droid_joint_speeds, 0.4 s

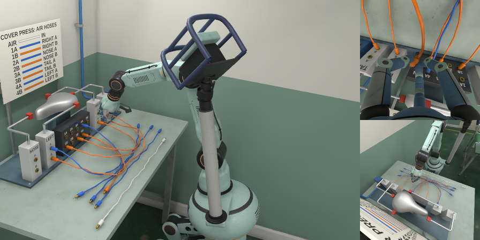R joints 0 1 98 -14 47 -59, 525 -41 151, 36 -17 -92, 39 92 -2, 6, tips 0 -23 145, 3 1 145, -7 1 147. Torso joints 84. Base. Camera -205 1296 919, 23 -87 -44, -95 -30 10

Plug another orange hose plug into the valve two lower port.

[-0.32, 0.24, -0.09, 0.02, -0.20, -0.26, 0.82, 0.000, 0.000, 0.000, 0.000, 0.000, 0.000, 0.000, 0.000, 0.000, 0.000, 0.000, 0.000, 0.000]
